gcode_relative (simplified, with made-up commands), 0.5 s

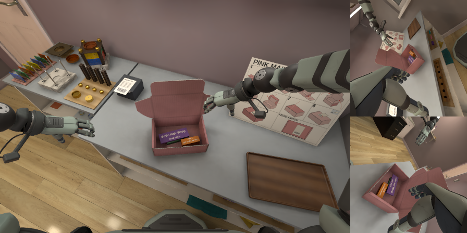R 497 -164 219, 9 -3 -100, 17 98 -1, 81, tips 12 -10 103, 18 89 104, 3 90 105, -11 90 102. L 384 321 233, 16 7 -99, -30 95 2, 78, tips 13 6 104, 18 -85 105, 3 -84 105, -11 -85 102. Base. Head 0 54. Camera 127 0 710, 58 0 -81, 0 -100 0

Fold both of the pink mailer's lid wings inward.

T1 G91 G1 X10.1 Y3.3 Z12.0 A-3.3 B-3.8 C18.8 S80.4
T2 G91 G1 X43.1 Y-73.6 Z8.8 A4.3 B-2.0 C-18.9 S80.6
T2 M100 (thumb) 0.0 1.1 -0.5
T2 M100 (index) 0.1 -3.2 -0.5
T2 M100 (middle) 0.0 -1.4 0.1
T2 M100 (ring) 0.0 -1.5 0.0
